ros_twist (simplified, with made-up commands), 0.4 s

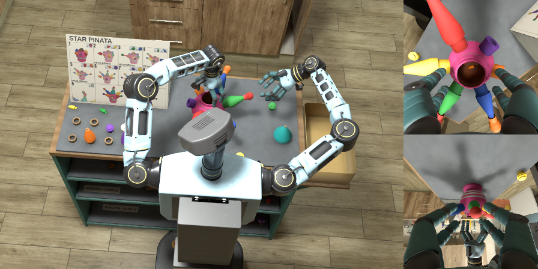R 520 -205 1064, -7 75 -66, -100 -9 0, 45, tips 19 -30 131, 19 30 131, -19 30 131, -19 -30 131. L 486 14 1059, 0 -1 -100, 76 65 0, 84, tips 19 50 131, 19 -50 131, -19 -50 131, -19 49 131. Base. Camera -635 45 2566, 53 -1 -85, 5 -100 4

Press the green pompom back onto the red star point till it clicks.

right_twist: {linear: {x: 0.047, y: -0.041, z: -0.070}, angular: {x: -0.73, y: -0.07, z: -0.02}}
right_gripper: {position: 0.045}
right_thumb: {thumb_x: 0.000, thumb_y: 0.000, thumb_z: 0.000}
right_index: {index_x: 0.000, index_y: 0.000, index_z: 0.000}
right_middle: {middle_x: 0.000, middle_y: 0.000, middle_z: 0.000}
right_ring: {ring_x: 0.000, ring_y: 0.000, ring_z: 0.000}
left_twist: {linear: {x: -0.001, y: 0.001, z: 0.013}, angular: {x: -0.01, y: 0.01, z: -0.70}}
left_gripper: {position: 0.084}
left_thumb: {thumb_x: 0.000, thumb_y: 0.000, thumb_z: 0.000}
left_index: {index_x: 0.000, index_y: 0.000, index_z: 0.000}
left_middle: {middle_x: 0.000, middle_y: 0.000, middle_z: 0.000}
left_ring: {ring_x: 0.000, ring_y: 0.000, ring_z: 0.000}
cmd_vel: {linear: {x: 0.000, y: 0.000}, angular: {z: 0.000}}
